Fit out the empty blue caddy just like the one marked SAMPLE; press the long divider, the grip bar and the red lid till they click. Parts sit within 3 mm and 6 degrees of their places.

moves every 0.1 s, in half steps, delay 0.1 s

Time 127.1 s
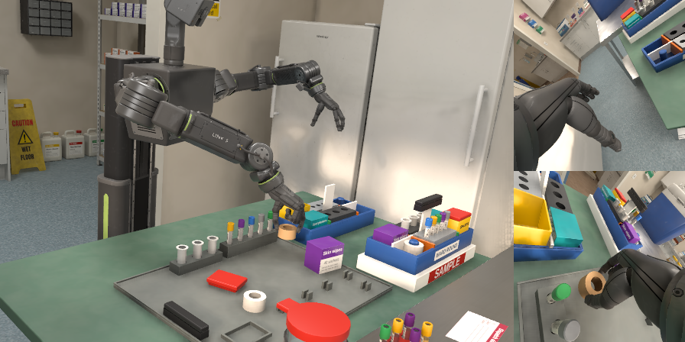C516 R530621565500600500600500494025t513512604i513564605m506537554r492534549l482534543e437551552 L566584711500600500410500544081t513510603i518411604m503410605r489410602l476412586e505555785

R544396577501492502500e547450524
R558426604501490502500e570456533
R570456623500488500500r500501499e590466542
R575474632500488500500e600478549
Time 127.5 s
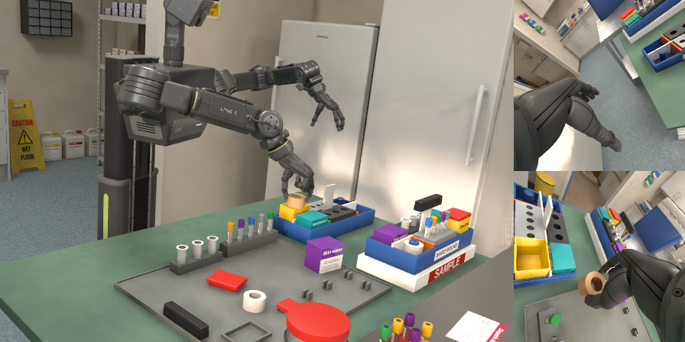C516 R535604574500600500600500497026t513512604i513564605m506538553r492535548l482535543e441543555 L566584711500600500410500544081t513510603i518411604m503410605r489410602l476412586e506555785

R576484634500488500500e605482558
R576488634500488500500e605488565
R576488634501488498500e603492572
R576488636501488498500e601498578
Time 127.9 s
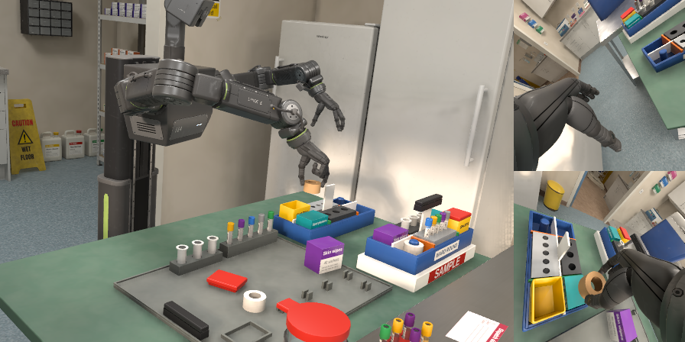C516 R547601594499600500600501504026t513512604i513564605m506538553r492536547l482535543e456540563 L566584712500600500410500544081t513510603i518411604m503410605r489410602l476412586e506555785

R576490636501488498500e597500586
R576490636499488498500
R576490634499488498500
R575496632500488500500
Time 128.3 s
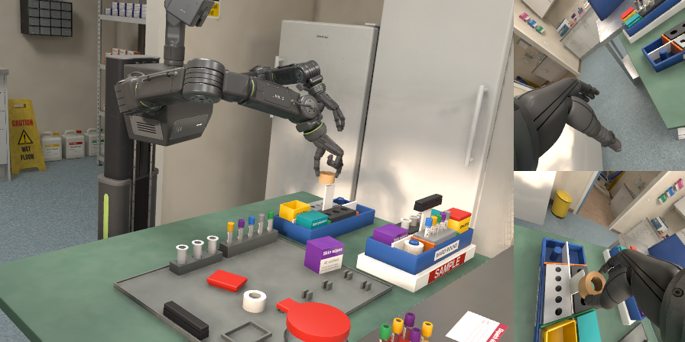C516 R560599617499600500599501511026t513512604i513564605m506538553r492536547l482535543e475539579 L566584712500600500410500544081t513510603i518411604m503410605r489410602l476412586e506555785

R570518623501488498500e580534606
R562544611501490498500
R544572579501492498500i501486497
R527588548
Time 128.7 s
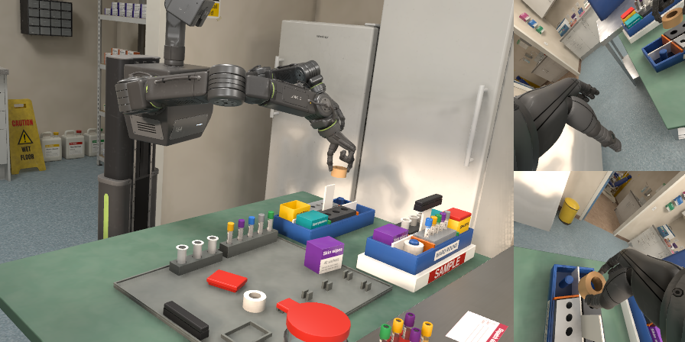C516 R571602636499600500599501517025t513513604i513563605m506538553r492536547l482535543e486545595 L566584712500600500410500544081t513510603i518411604m503410605r489410602l476412586e506555785

R510588520
R501576504
R498550501
R498526499
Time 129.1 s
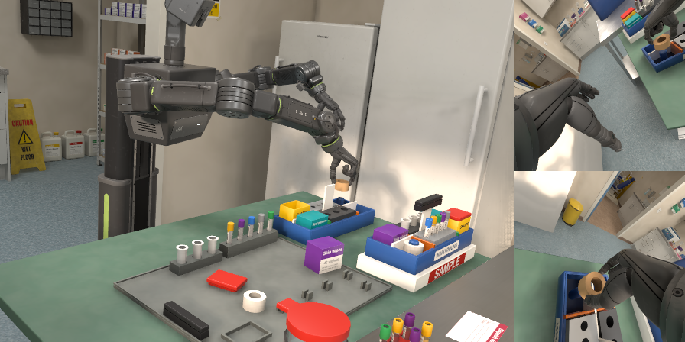C516 R574615640499600500598501518025t512512604i512563605m506538553r492536547l482535543e488553598 L566584712500600500410500544081t513510603i518411604m503410605r489410602l476412586e506555785

hold
hold
hold
hold
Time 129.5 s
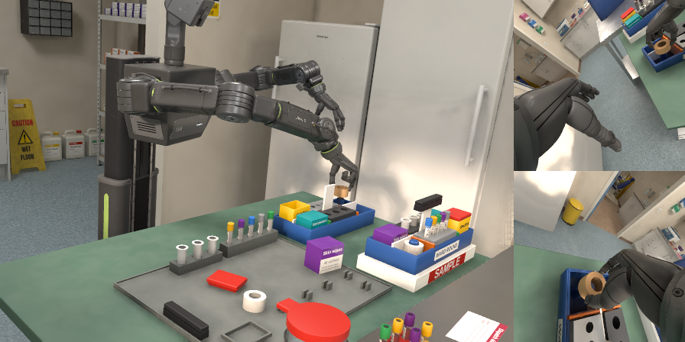C516 R574618640500600500598500518025t512512604i512563605m506538553r492536547l482535543e488554598 L566584712500600500410500544081t513510603i518411604m503410605r489410602l476412586e506555785

hold
hold
R495498497
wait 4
R498502499498500499500
R499508498t499513498
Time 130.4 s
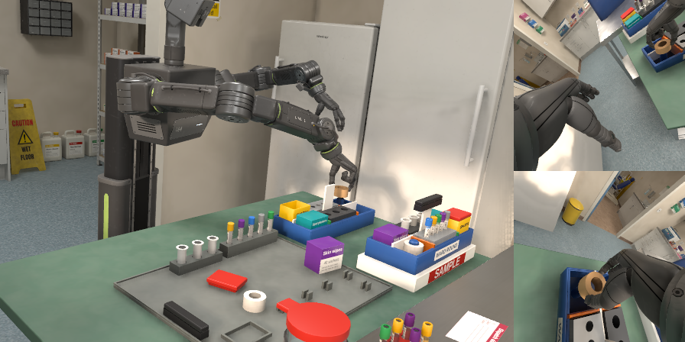C516 R574618640500600500598500518025t513512604i512563605m506538553r492536547l482535543e488554598 L566584712500600500410500544081t513510603i518411604m503410605r489410602l476412586e506555785

R499514498e505506511
R499520498e505510511
R498530501e506514513
R498538501
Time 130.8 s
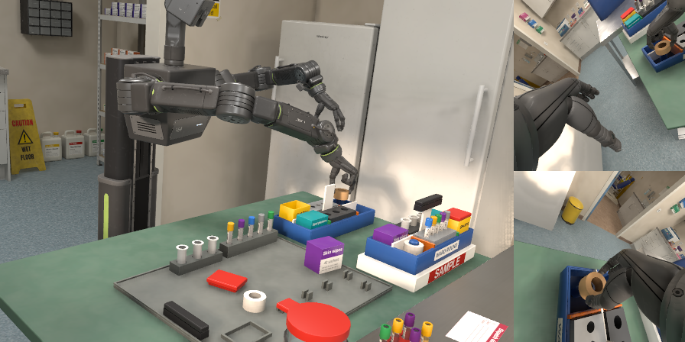C516 R574620640500600499598500518025t511513604i512563605m506538553r492536547l482535543e489554598 L566584712500600500410500544081t513510603i518411604m503410605r489410602l476412586e506555785

R496544499
R498546499
R496540499e501540504 Le504498499
R496532499t501510499i501490499e503540503
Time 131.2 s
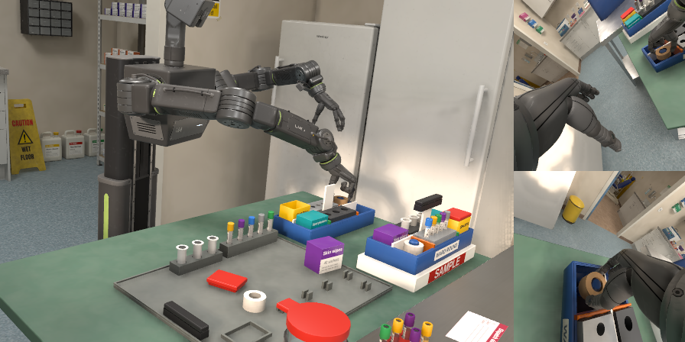C516 R574627640500600499598500518025t511513604i512563605m506538553r492536547l482535543e489559600 L566584712500600500410500544081t513510603i518411604m503410605r489410602l476412586e506555785

R496520499t500503500i500497500
R498512499t500499500i500501500
Rt500499500
Rt500498500i500501500
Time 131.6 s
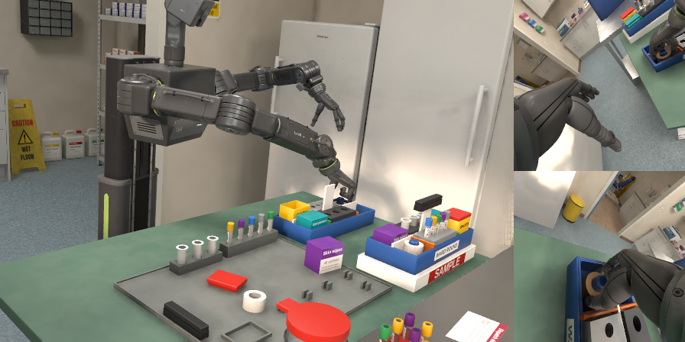C516 R574630640500600499598500518028t511511604i512565605m506538553r492536547l482535543e489562600 L566584712500600500410500544081t513510603i518411604m503410605r489410602l476412586e506555785

R496500499t500498500i500502500
Rt500496500i500506500m500500501r500499501l500499501
Rt501497500m500499505r500499504
Rt501499500m500500505r500499503l500498504
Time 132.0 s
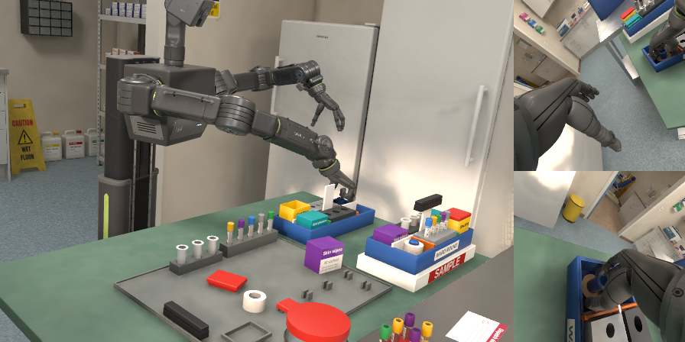C516 R574631640500600499598500518033t511508604i512570605m506537555r492535549l482534543e489562600 L566584712500600500410500544081t513510603i518411604m503410605r489410602l476412586e506555785

Rm500500505r500499505
Rm500500505r500499504
R498494499t501498500i501503500r500499504
R498470499t501495500i501505500r500500502l501500501
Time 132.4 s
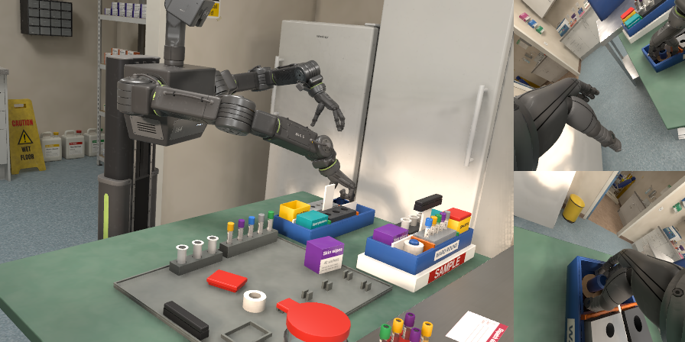C516 R574630640500600499598500518034t512507604i512571605m506537561r492534554l482533547e489562600 L566584712500600500410500544081t513510603i518411604m503410605r489410602l476412586e506555785

R498442499i500504500m499500502l501500501
R498404499t500497500r500500501l500500501
R494378495l500500501
R485368477500506500500l500500501e486426475
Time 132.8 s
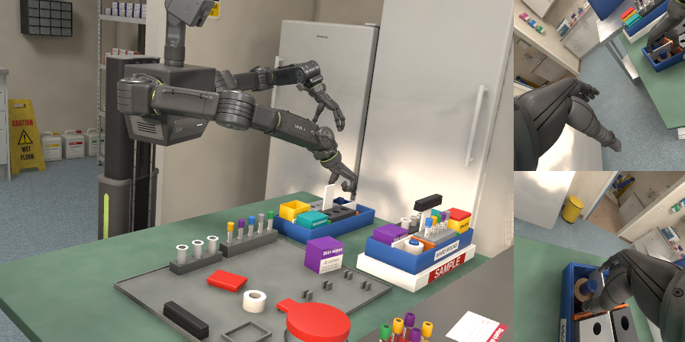C516 R574622640500600499598500518040t513503604i512575605m505537562r492534555l482533548e489559598 L566584712500600500410500544081t513510603i518411604m503410605r489410602l476412586e506555785

R475376451500512500500m501500500l500500501e470422457
R461406418500520500500l500500502
R448442390500526500500
R441476372501530502500
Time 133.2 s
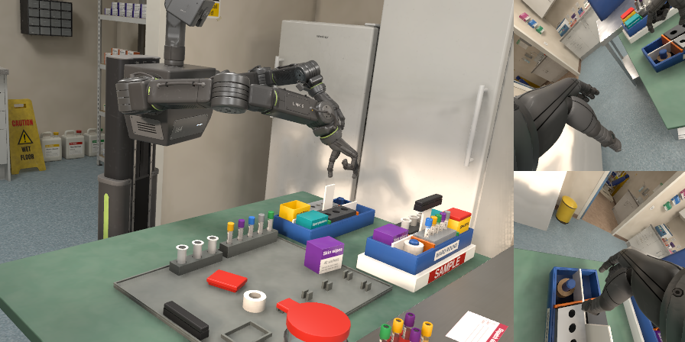C516 R571604633501600499599499512041t513503604i512575605m505537562r492534556l482533549e485547592 L566584712500600500410500544081t513510603i518411604m503410605r489410602l476412586e506555785

R438496364501534502500e435476417
R437508360501534502500
R437512360500534500500
R435514361500534500500
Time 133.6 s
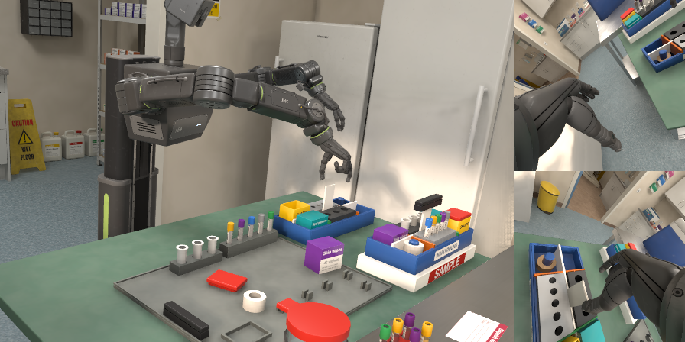C516 R562603612500600499600500495041t513503604i512575605m506537562r492534556l482533550e475543579 L566584712500600500410500544081t513510603i518411604m503410605r489410602l476412586e506555785

R435514361500534500500e430500435
R435512361500536500500e430500442
R435512361501536502500e432502447
R438512362501534502500e431504452
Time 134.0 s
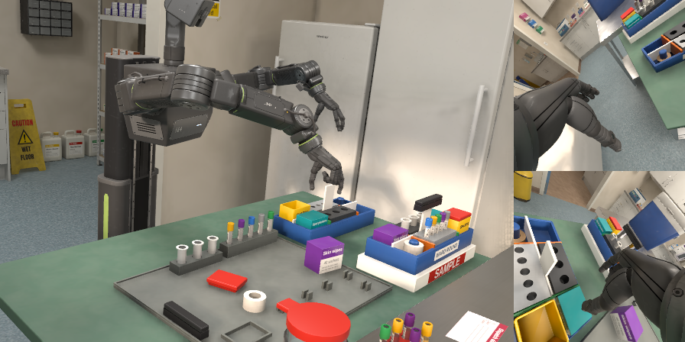C516 R553605591500600500597499477041t513503604i512575605m506537562r492534556l482533550e464542568 L566584712500600500410500544081t513510603i518411604m503410605r489410602l476412586e506555785

R438514362501534502500
R437514360498534501500
R435514361498534501500
R435514361498534501500e438514468
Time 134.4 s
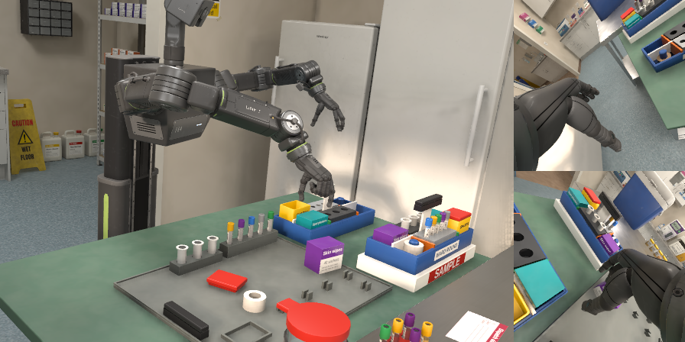C516 R544607570500600500591500460041t513503604i512575605m506537562r492534556l482533550e453543560 L566584712500600500410500544081t513510603i518411604m503410605r489410602l476412586e505555785

R435512361500534500500e444512473
R438512362500534500500
R438512362500534500500
R438514362500536500500
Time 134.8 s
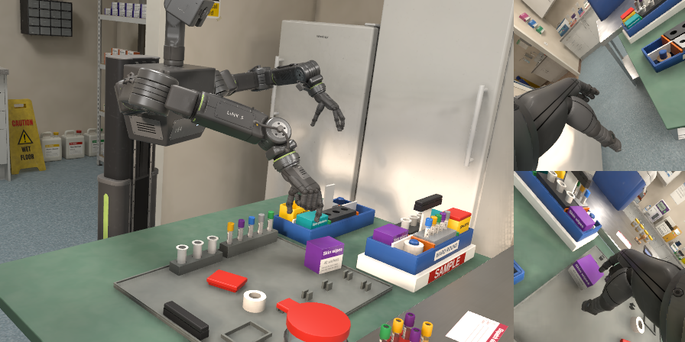C516 R534610546500600500581500442041t513503604i512575605m506537562r492534556l482533550e441546554 L566584712500600500410500544081t513510603i518411604m503410605r489410602l476412586e506555785

R438514362498536501500e465516488
R436512363498536501500e472514490
R436512363498534501500e479516492
R436512363500534500500e488518493
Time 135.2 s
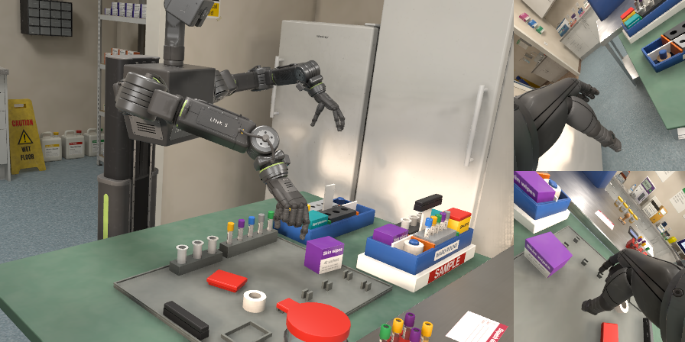C516 R525612524499600500569501428041t513503604i512575605m506537562r492534556l482533550e436549552 L566584711500600500410500544081t513510603i518411604m503410605r489410602l476412586e506555785

R438514362500534500500e495520497
R438514364499534498500e506520498
R442516369498532499500
R446522383498530499500
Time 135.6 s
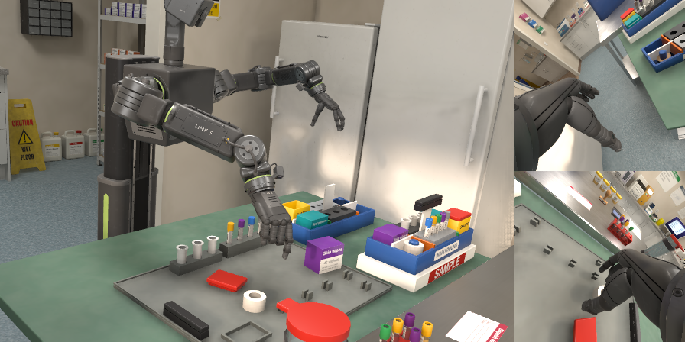C516 R517614506500600501557501418041t513503604i512575605m506537562r492534556l482533550e435551552 L566584711500600500410500544081t513510603i518411604m503410605r489410602l476412586e506555785

R456530401498524501500
R469540432498518501500
R482546461
R491538484
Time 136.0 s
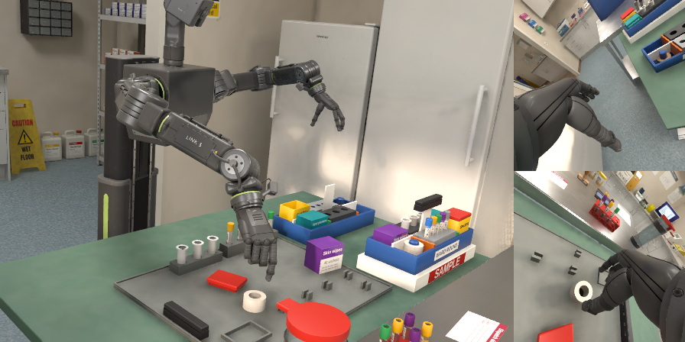C516 R511619491499600501546501411041t513503604i512575605m506537562r492534556l482533550e438556552 L566584711500600500410500544081t513510603i518411604m503410605r489410602l476412586e506555785

hold
hold
hold
hold
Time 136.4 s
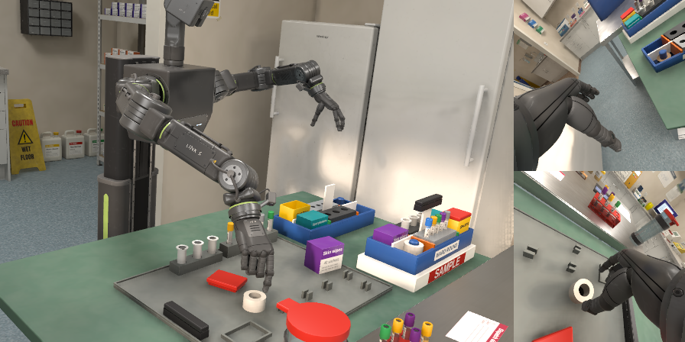C516 R510623489500600500545500411041t513503604i512575605m506537562r492534556l482533550e440559553 L566584711500600500410500544081t513510603i518411604m503410605r489410602l476412586e506555785

hold
hold
R499498504
hold
R499498504
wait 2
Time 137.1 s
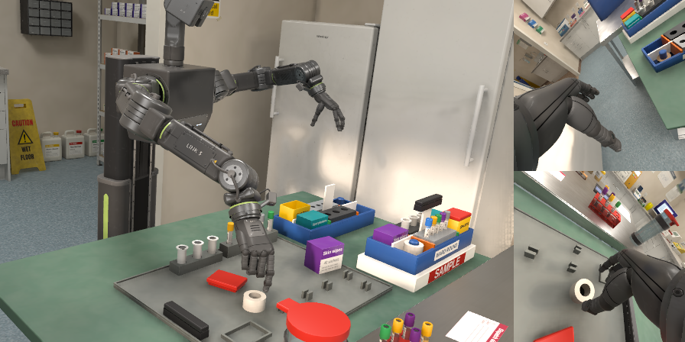C516 R510623490500600500545500411041t513503604i512575605m506537562r492534556l482533550e440559553 L566584711500600500410500544081t513510603i518411604m503410605r489410602l476412586e506555785

R497516503
R495532506499500498500
R495546506
R495548504t500503500i500497500
R497540503t500505500i500495500
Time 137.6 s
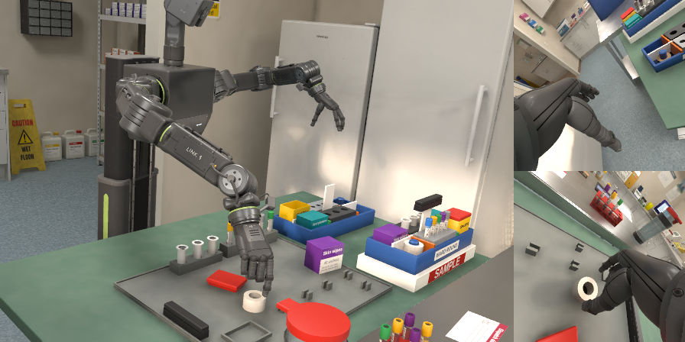C516 R510627490500600500545500411041t513503604i512575605m506537562r492534556l482533550e440560553 L566584711500600500410500544081t513510603i518411604m503410605r489410602l476412586e506555785

R496532501
R499518502t500504500i500495500
Rt500504500i500495500
R499502502i500495500
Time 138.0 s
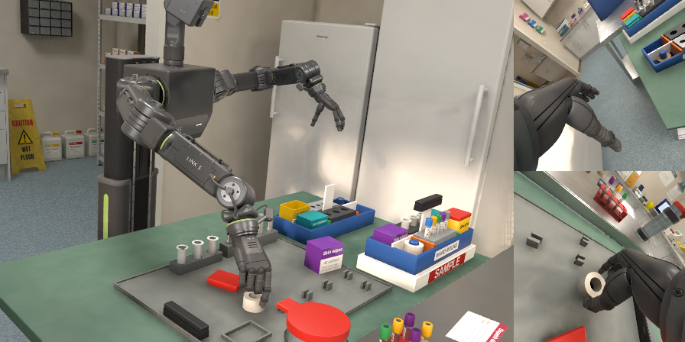C516 R510632490500600500545500411033t513508604i512570605m506537562r492534556l482533550e441564553 L566584711500600500410500544081t513510603i518411604m503410605r489410602l476412586e506555785

Rt500504500i500495500
Rt500504500i500495500
Rt500504500i500495500
Rt500502500i500497500
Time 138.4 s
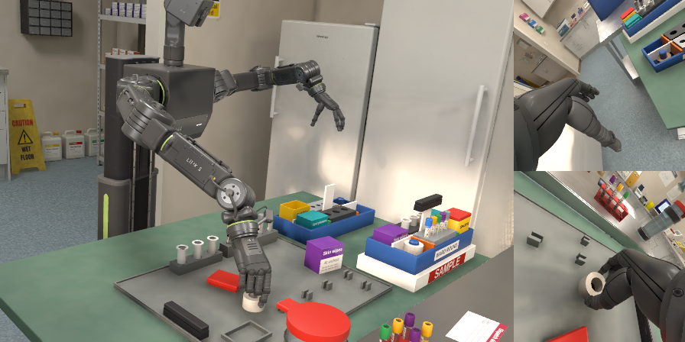C516 R510633490500600500545500411027t513511604i512564605m506537562r492534556l482533550e441564553 L566584711500600500410500544081t513510603i518411604m503410605r489410602l476412586e506555785

Rt500507499i501493499m500500499r500500499l500500499
Rt501512499i502489498m500500497r500500497l501500498
Ri502488498
Rt501514498i501487497m500500497l501501498
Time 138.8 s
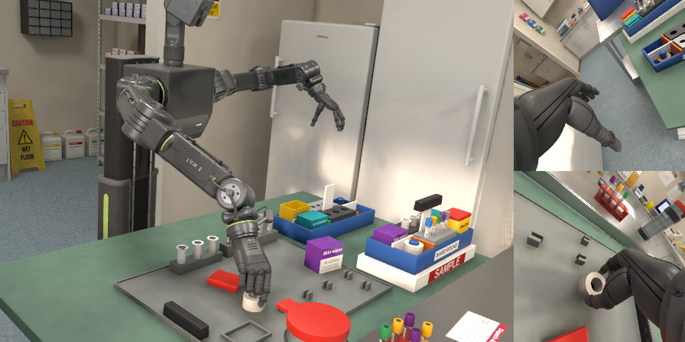C516 R510633490500600500545500411025t513513604i513563605m506537560r492534554l482533549e441564553 L566584711500600500410500544081t513510603i518411604m503410605r489410602l476412586e506555785

Rm500500497r500500498l501500498
R499494502r500500498l500500498
R500472508500498500500t501513498m500500497r500500498l500500498
R504448520500494500500e486464494 Le501498498
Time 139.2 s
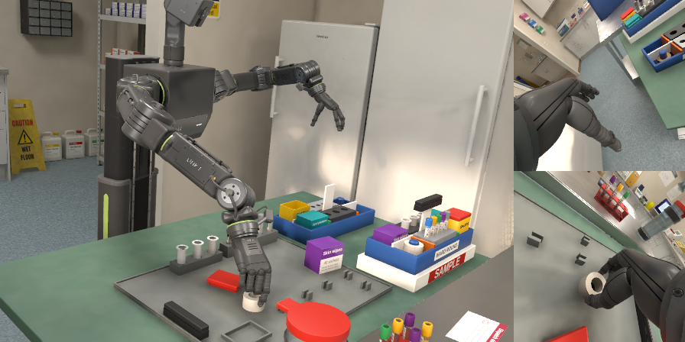C516 R510632491500600500545500411024t513513605i512562605m506537557r492534551l482533546e441563553 L566584711500600500410500544081t513510603i518411604m503410605r489410602l476412586e506555785

R517434551500484500500m500500498r500500498l500500498
R532434586500474500500m500500498r500500498
R543446616500466500500
R549456629502462499500
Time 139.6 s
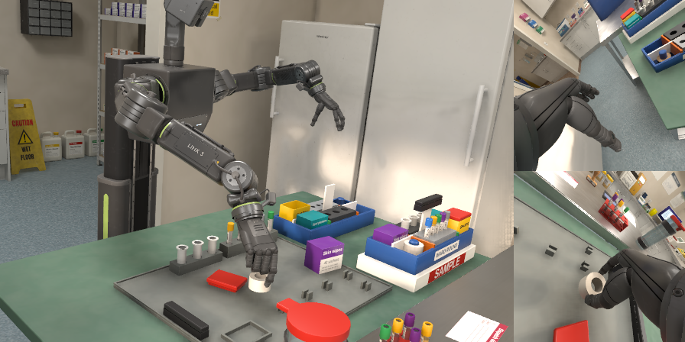C516 R513624498500600500553499415024t513513605i512562605m506537554r492534549l482533544e438558552 L566584711500600500410500544081t513510603i518411604m503410605r489410602l476412586e506555785

R548466626502462499500m500501499r499501499l500501499e489470499
R545474614502464499500
R537480595502470499500
R527484577502476499500
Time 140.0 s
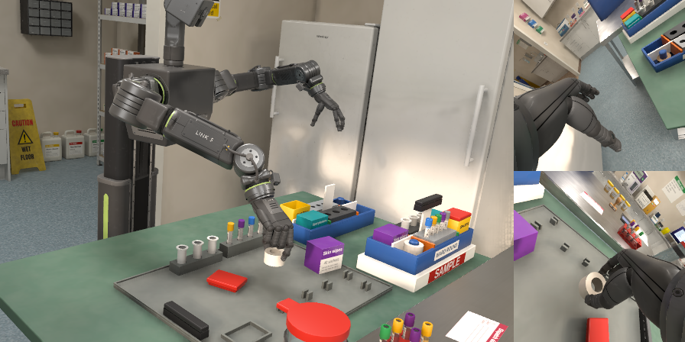C516 R521619516500600500568499427025t513513605i512562605m506538553r491534548l482534543e434552551 L566584711500600500410500544081t513510603i518411604m503410605r489410602l476412586e506555785

R517488551r500501499l500501499
hold
hold
hold
